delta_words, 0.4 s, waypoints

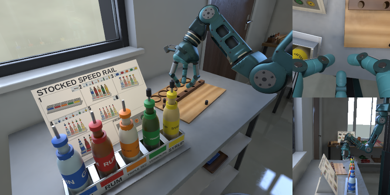R 132 301 592, -3 100 0, 96 3 27, 25, tips 0 -21 153, 18 10 152, -18 11 152. Base. Camera 503, -3 52 85, 100 6 0

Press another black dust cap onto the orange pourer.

R right 66 down 60 away 47 cw 2 tipright 1t500501499i500500500m500499500 B500500500
